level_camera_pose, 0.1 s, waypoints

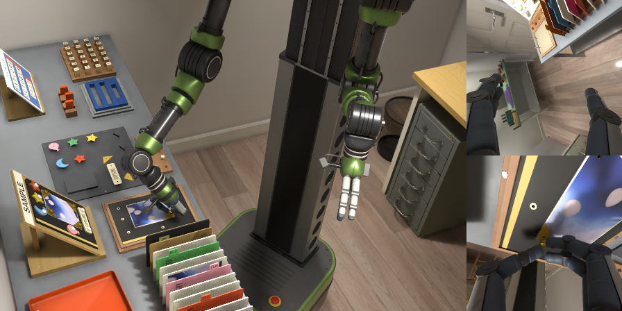R -82 1407 1262, 18 95 25, -83 2 55, 2, tips 0 -10 130, 12 10 131, -12 7 130. L 352 1094 997, -16 65 -74, 13 76 64, 126, tips 0 75 145, 12 -74 147, -12 -74 147. Base. Camera 1434, 5 68 73, 100 -8 0
R480852565518595525417502555002t500500500i500500500m500500500 L588773499484565426513576564126t500500500i500500500m500500500 B500500500

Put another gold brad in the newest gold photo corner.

R480853565518595524417502555001t500502499i500495498 L588773499485566426514575564126 B499500500
